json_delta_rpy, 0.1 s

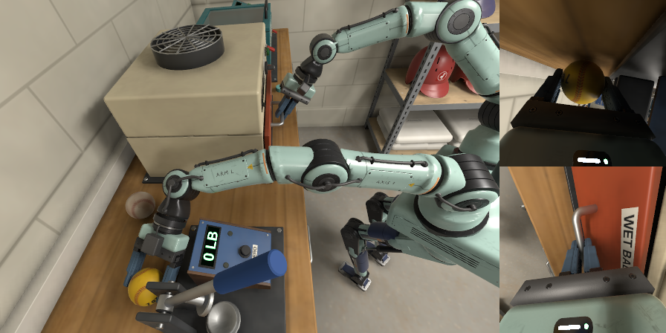R 416 235 79, 27 44 -86, 61 61 50, 11. L 246 813 38, -35 78 -52, -89 -45 -6, 72. Camera -41 713 566, 55 -39 -74, -65 -75 -9

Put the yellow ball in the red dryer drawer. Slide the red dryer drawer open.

{"right": {"position": {"x": -0.1, "y": -0.8, "z": -0.3}, "grip": 0.00}, "left": {"position": {"x": 0.0, "y": 0.2, "z": 0.5}, "grip": 0.66}}
